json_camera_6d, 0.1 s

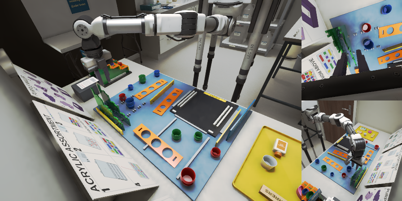R -207 -90 666, 10 74 66, 73 -51 46, 24. Base. Camera 554, -9 -75 -66
{"arm": {"position": [-0.207, -0.090, 0.666], "rotation": [-0.674, -0.439, 0.595, 0.732, -0.506, 0.456], "gripper": 0.024}, "base": [0.000, 0.000, 0.000]}

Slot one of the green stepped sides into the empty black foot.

{"arm": {"position": [-0.217, -0.073, 0.683], "rotation": [-0.699, -0.420, 0.579, 0.710, -0.508, 0.488], "gripper": 0.024}, "base": [0.000, 0.000, 0.000]}
